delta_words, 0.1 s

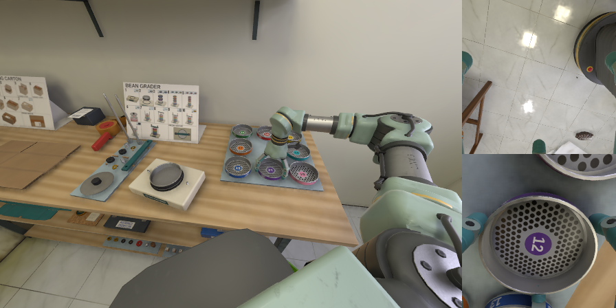R 181 509 463, 0 100 0, -38 0 -93, 114, tips 0 -67 148, 56 32 147, -56 32 148. L -577 330 -53, 0 100 0, 75 1 66, 142, tips 0 82 147, 71 -41 147, -71 -41 147. Base. Head -23 43. Camera 544, 0 68 73, 100 0 0

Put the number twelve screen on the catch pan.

R up 5 away 1 close 16t500511501i484492501m516491501 L right 0 B500500500
